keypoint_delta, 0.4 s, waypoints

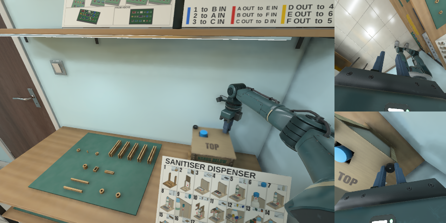R 300 443 586, 0 100 0, 76 0 65, 24. L -433 244 22, 0 100 0, 91 0 41, 31. Base. Head -24 30. Camera 674, 0 50 87, 100 0 0

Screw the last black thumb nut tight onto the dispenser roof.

R496499502523500469477500528 L500500500 B500500500 E501501
